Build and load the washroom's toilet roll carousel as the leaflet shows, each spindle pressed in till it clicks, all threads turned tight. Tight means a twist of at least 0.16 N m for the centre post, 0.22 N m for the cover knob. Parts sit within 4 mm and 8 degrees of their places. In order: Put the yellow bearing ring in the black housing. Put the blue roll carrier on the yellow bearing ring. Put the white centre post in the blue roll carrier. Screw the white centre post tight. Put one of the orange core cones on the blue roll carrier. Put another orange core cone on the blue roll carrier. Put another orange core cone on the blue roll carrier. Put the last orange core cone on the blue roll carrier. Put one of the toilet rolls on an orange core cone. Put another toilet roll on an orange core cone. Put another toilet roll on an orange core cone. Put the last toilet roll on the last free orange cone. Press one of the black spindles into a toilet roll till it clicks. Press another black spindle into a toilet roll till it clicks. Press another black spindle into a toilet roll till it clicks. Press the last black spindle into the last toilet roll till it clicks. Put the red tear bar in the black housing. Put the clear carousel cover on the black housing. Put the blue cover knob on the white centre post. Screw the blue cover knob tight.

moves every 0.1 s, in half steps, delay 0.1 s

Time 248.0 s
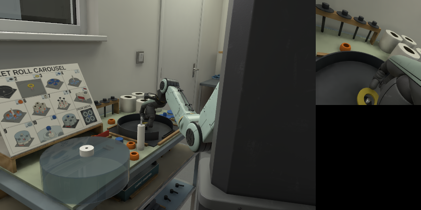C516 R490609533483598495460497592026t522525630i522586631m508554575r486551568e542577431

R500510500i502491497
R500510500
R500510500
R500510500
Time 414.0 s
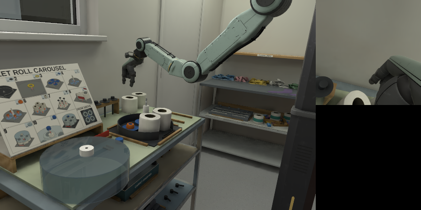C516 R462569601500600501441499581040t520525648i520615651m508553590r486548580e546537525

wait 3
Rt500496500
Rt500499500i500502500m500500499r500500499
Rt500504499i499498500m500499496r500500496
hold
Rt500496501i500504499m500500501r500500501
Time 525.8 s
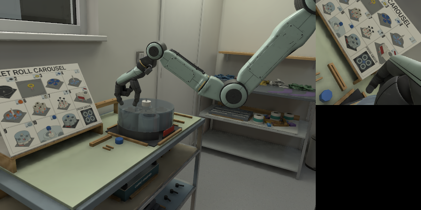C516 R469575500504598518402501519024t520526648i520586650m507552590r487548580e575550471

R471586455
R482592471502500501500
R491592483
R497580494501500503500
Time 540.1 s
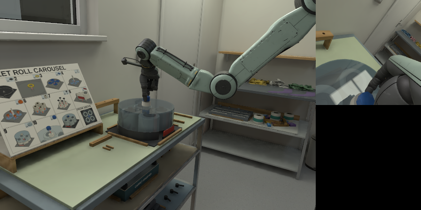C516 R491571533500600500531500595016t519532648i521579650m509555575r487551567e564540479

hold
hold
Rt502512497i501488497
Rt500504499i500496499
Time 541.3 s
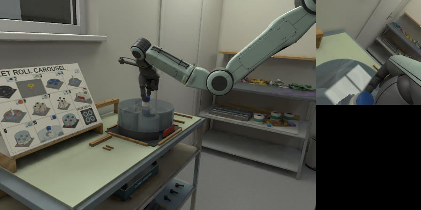C516 R491571532501600500533500594024t520527649i521585650m509555575r487552567e563540479

Rm500499506r500498505
Ri499501500m500499507r500496508
R501500498499494502500m499500507r500497509
R501500498499464502500m499500507r500499507
R500500500500432500500m500500503
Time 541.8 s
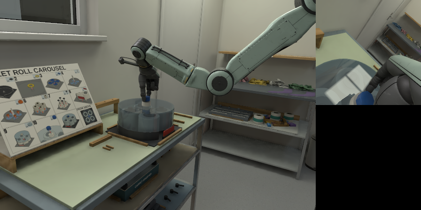C516 R491571532500600499528501596024t520526649i520586650m508554583r487548576e566542478

R502500501502420501500m500500503r500500503
R502498501502418501500m500500503
R502500501500420500500
R500502500499422502500
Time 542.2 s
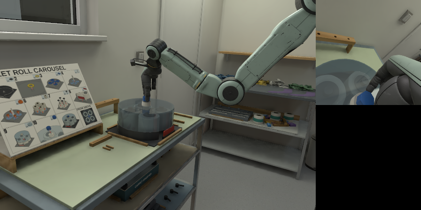C516 R491571532501600500468500595024t520526649i520586650m508553587r487548580e579551478

R500502500499422502500m500499502
R502500501499422502500
R502498501499424502500
R500500500499426502500
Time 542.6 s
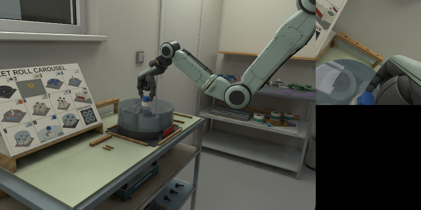C516 R491571532501600500420500560024t520526649i520586650m508552590r487548580e586553483

R500500500497426501500
R499500502497424501500
R499500502499422502500
R502500501497422501500
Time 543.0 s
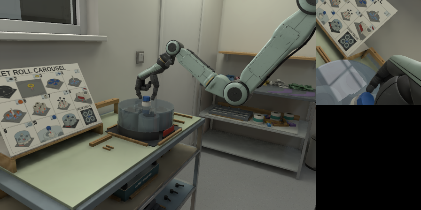C516 R491571532501600501401500513024t520526649i520586650m508552590r487548580e585551489

R502500501497420501500
R499500502497418501500
R499500502498418499500
R500498500498418499500
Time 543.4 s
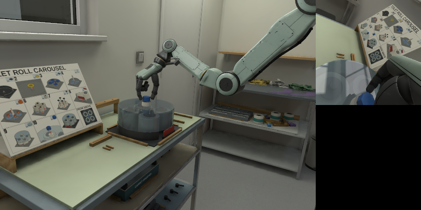C516 R491571532500600500411500454024t520526649i520586650m508552590r487548580e579543500

R500498500498424499500
R500498500500430500500
R500498500500446500500
R501498498498472499500
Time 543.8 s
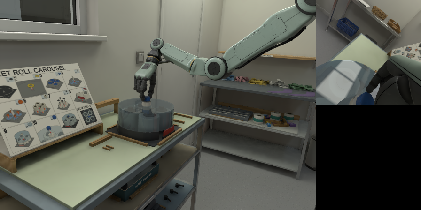C516 R491571532499600500457500410024t520526649i520586650m508552590r487548580e565525510

hold
hold
Rt500501500
Rt499505500i500496500
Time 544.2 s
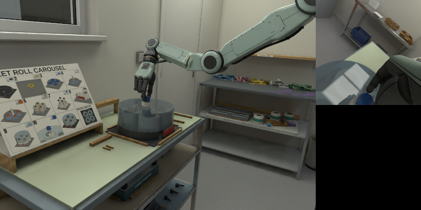C516 R491571532500600499464499407024t520526649i520586650m508552590r487548580e564524510

hold
Rt499500500i500496500
R500500500t500499500i500495500
hold
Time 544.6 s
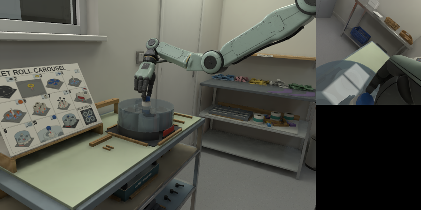C516 R491571532500600499464499407020t519528649i520582650m508552590r487548580e564524510

Ri500495500
Rt500503499i500497499
Rt501511498i502492498m500500497r500500498
Rt501517496i502486496m500499496r500500496
R500498500500504500500t501518496i502484495
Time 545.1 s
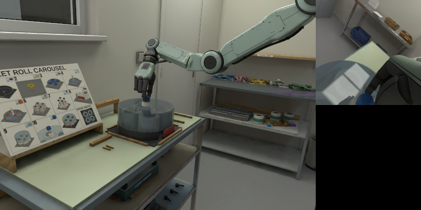C516 R491571532500600499464499407017t520529648i521579650m508552588r487548579e564524510

R500498500502528501500t501517496i502483495m500500496r500500496
R500498500502554501500m500500496r500500497
R500498500500568500500t502517496m500500496r500500497
R500498500500574500500m500500496r500501497
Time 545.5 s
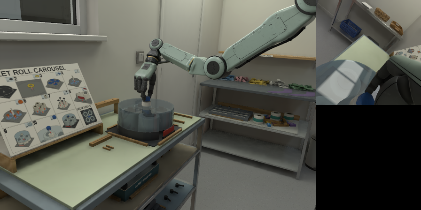C516 R491571532500600500439500421016t519530648i521578649m508552583r487548574e572534506

R502498501500580500500
R502498501500582500500m500500496r500501497
R501498498500582500500
R501498498502580501500m500501497r500501497
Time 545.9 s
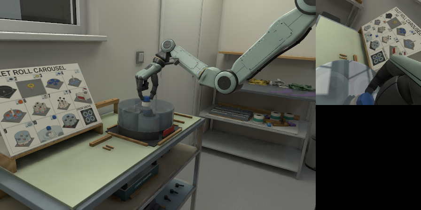C516 R491571532500600499404500471015t519531648i520578650m508552578r487550570e582547496

R503498499502578501500
R503498499500578500500
R501498498501576498500m500502499r500502499
R501498498501574498500
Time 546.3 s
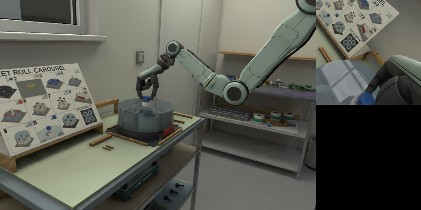C516 R491571532499600499405500531016t519531648i520579650m508553576r487550568e586553486

R503498499501574498500
R503498499501576498500
R501498498501578498500
R502498497502578497500
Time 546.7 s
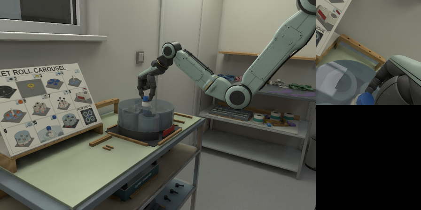C516 R491571533499600499437500578016t519531648i520579650m508554575r487552567e583553480

R502496497502578497500
R502498497499580497500
R502498497499582497500
R502496497500582496500
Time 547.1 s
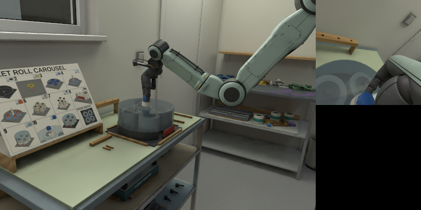C516 R491571533498600499494501600016t519531648i520579650m508554575r487552567e572546478

R502496497500570496500
R500496496499538497500
R500496496499510497500
hold
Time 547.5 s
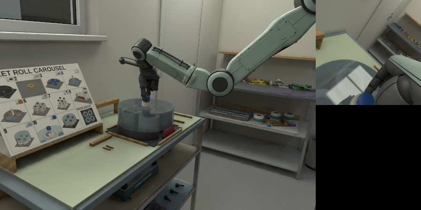C516 R491571533499600500534500594016t519531648i520579650m508554575r487552567e564540479

hold
Rt501509498i501490497
Rt500502500i500498500
Rt500499500i500501500
hold
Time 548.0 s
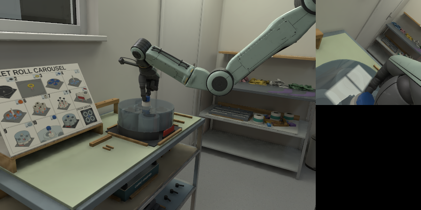C516 R491571533500600500534500594018t519531648i520581650m508554575r487552567e564540479

Rt500499500
Rt500499500i500499500
Rt500496500i500502499
hold
Rt500498500
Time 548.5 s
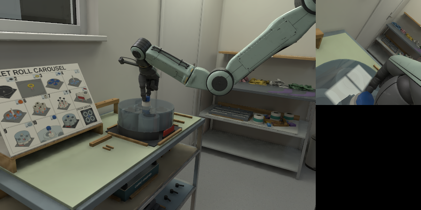C516 R491571532500600500533500594022t519528648i520584650m508554575r487552567e563540479

Ri499501500
hold
R502500501
R502502501500486500500m500499503r500499503
R502502501500454500500m500499507r500498506
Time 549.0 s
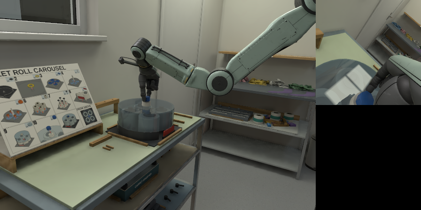C516 R491571532500600500532500595024t519527648i520585650m508554576r487552567e563540479

R502502501500428500500t500499500i500501500r500499506
R502500501500418500500m500500507r500499507
R502498501499418502500m500499506r500499506
R500500500499420502500m500499506r500498505
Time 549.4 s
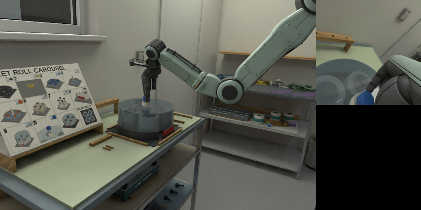C516 R491571532501600499471501596025t519526648i520586650m508553585r487550577e577550478

R500500500501422503500
R500500500501424503500m500500502
R502500501499424502500
R502500501499424502500
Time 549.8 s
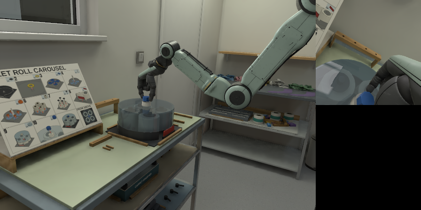C516 R491571532500600500422500563024t519526648i520587650m508552589r487548579e585553482

R499502502499426502500
R499502502498426499500
R499500502498426499500
R500498500497424501500
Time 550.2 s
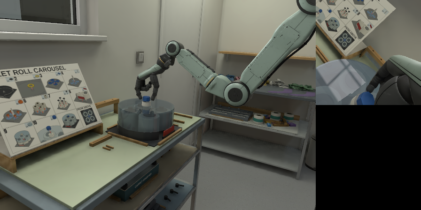C516 R491571532501600501401501510024t519526648i520587650m508552589r487548579e585551490

R502500501497422501500
R501500503497420501500
R499500502497418501500
R500498500498418499500
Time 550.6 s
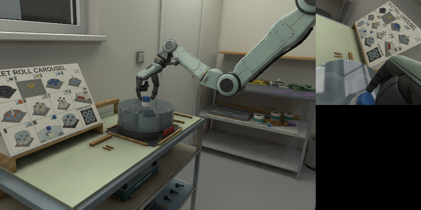C516 R491571532500600500413500451024t519526648i520587650m508552589r487548579e578542500

R500498500498420499500
R500498500498426499500
R500498500500430500500
R500498500500450500500
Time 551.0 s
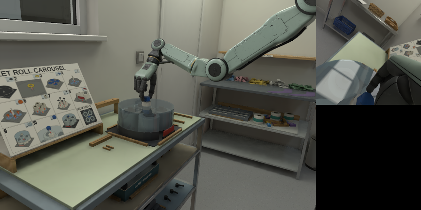C516 R491571533500600500455500411024t519526648i520587650m508552589r487548579e567527509

R500498500498480499500
hold
hold
Ri500501500
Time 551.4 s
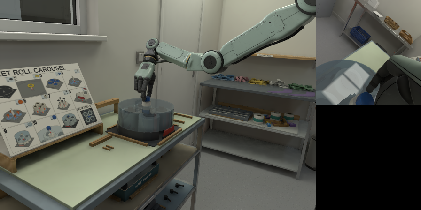C516 R491571533500600499463500407024t519526648i520587650m508552589r487548579e564524510

Rt500503500i500497500
Rt500504500i500496500
hold
Rt500503500i500496500
Rt500498500i500496500
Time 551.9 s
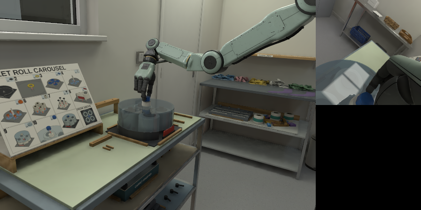C516 R491571533500600500463500407020t519529648i520583650m508552589r487548579e564524510

R501500498i500496500
Rt500499500i500501500
Rt501508499i501494499m500500499r500500499
Rt501515497i502488497m500500496r500500497
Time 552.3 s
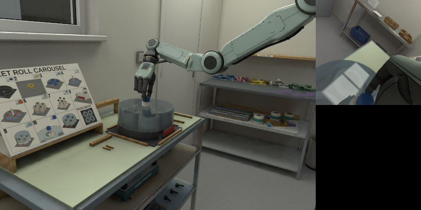C516 R491571532500600500463500407020t519528648i520581650m508552589r487548579e564524510

Rt501518496i502484496r500500496
R500498500502518501500m500500496
R500498500502546501500t501517496i502484495m500500496r500500497
R500498500500564500500t502517496m500500496r500500497
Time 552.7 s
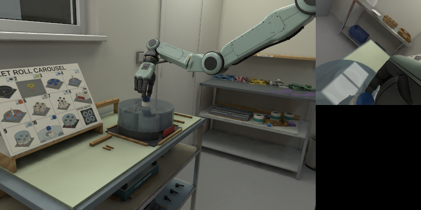C516 R491571532500600500453500412016t519531648i520579650m508552584r487548575e568530508

R500498500500574500500m500500496r500500497
R499498502500580500500i502485496m500500496r500501497
R500498500500582500500
R501498498502582501500m500501497r500501497
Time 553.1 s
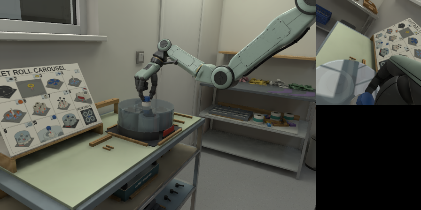C516 R491572533501600500412500452015t519531648i520579649m509552579r487549571e579544499

R500498500502580501500
R500498500500578500500m500501498r500501498
R500498500500578500500
R501498498502576501500r500502499
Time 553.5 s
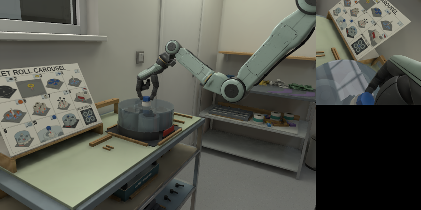C516 R491571533500600499401500512016t519531648i520579650m509553576r487550569e586552488

R501498498503574499500
R501498498501574498500
R500498500500574500500
R500498500501576498500
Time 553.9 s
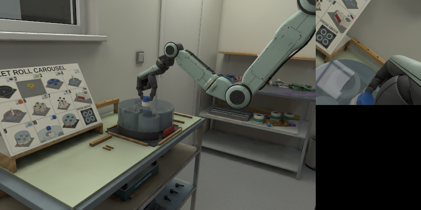C516 R491572533500600500424500565016t519532648i520579650m509554576r487552568e585553481

R501498498501578498500
R501498498501578498500
R501498498501578498500
R501498498499580497500
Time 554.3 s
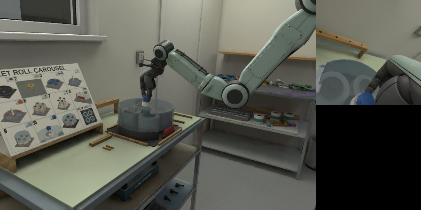C516 R491572533499600500473500596016t519532648i520579650m509554576r487552568e576549478

R501498498498582499500
R501496498501578498500
R501496498501548498500
hold
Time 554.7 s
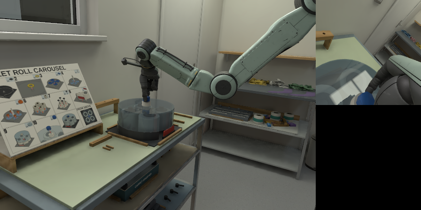C516 R491572533500600501531499595016t519532648i520579650m509554576r487552568e564540478

R503496499498502499500
hold
hold
Rt502512497i502488497
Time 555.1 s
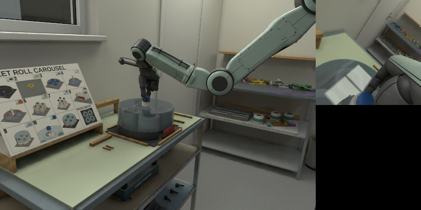C516 R491572533500600500534500594016t520532648i520579650m509554576r487552568e564540479

Rt501504499i501496499
Rt500499500i500501500
hold
Rt500499500
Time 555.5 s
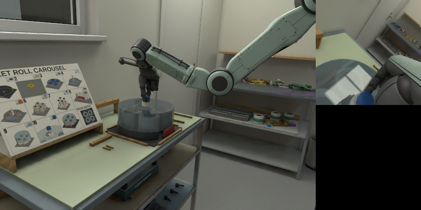C516 R491571533500600500533500594019t520530648i520582650m509554576r487552568e564540479

Ri499500500
Rt500497500i500502500
Rt500496500i500503500
Rt500497500
Rt500499500m500499503r500499503
Ri500501500m500499507r500497507
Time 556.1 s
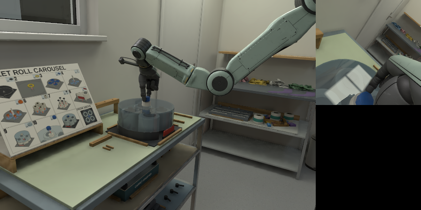C516 R491571533500600500533500594024t520527648i520585650m509554576r487552568e564540479

Rm500500507r500497508
R501500498500494500500m499500507r500498507
R501500498500464500500m499500507r500499505
R500502500500432500500m500500503r500500503
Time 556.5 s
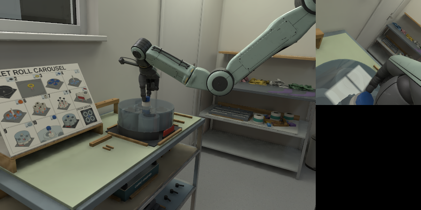C516 R491571532500600500528500596024t520527648i520586650m508553585r487548577e566542478

R502500501500420500500m500500503
R502500501500418500500i499500500m500500502
R502500501499420502500
R500500500499422502500
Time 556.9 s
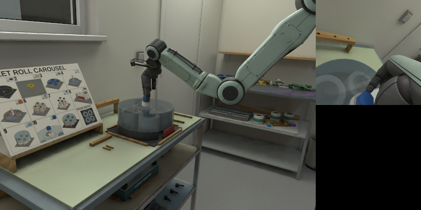C516 R491571532501600500468500595024t520527648i520586650m508552589r487548579e579551478

R500500500499422502500
R500500500499424502500t500499500
R502500501499424502500
R502502501499424502500
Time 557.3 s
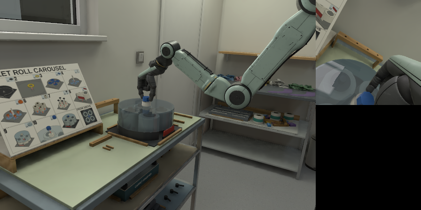C516 R491571532501600500420500560024t520526648i519586650m508552589r487548579e586553483

R500502500499424502500
R499500502497424501500
R499498502497422501500
R499500502497422501500
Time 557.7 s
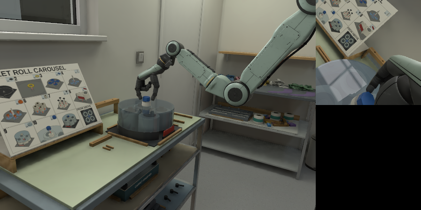C516 R491571532500600501400500506024t520526648i519586650m508552589r487548579e584550492

R502500501498420499500
R502498501498418499500
R499498502497418501500
R499500502497418501500
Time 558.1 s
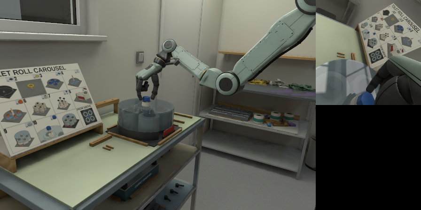C516 R491571532500600501415501447025t520526648i519586650m508552589r487548579e576539503

R500500500498424499500
R500498500498430499500
R501496498500446500500
R501496498500474500500
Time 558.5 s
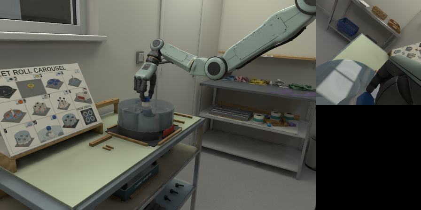C516 R491571533500600500457500410025t520526648i519586650m508552589r487548579e565525510

hold
hold
hold
Rt500502500i501496500
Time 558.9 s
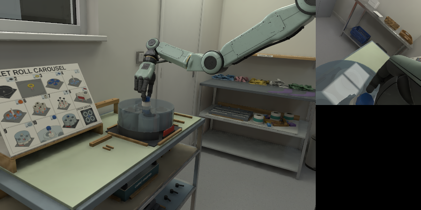C516 R491571532500600500463500407025t520526648i519586650m508552589r487548579e565524510

Rt500504500i501494500
hold
R500500500t500504500i500494500
Rt500499500i500495500
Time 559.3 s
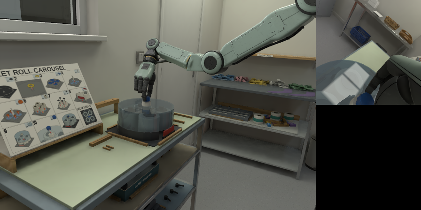C516 R491571532500600500463500407019t520528648i520581650m508552589r487548579e565524510

Rt500501500i500497499
Rt500508498i501491497m500500498r500500498
Rt501516497i502486496m500500496r500500496
R502500501500512500500t501518496i502484496
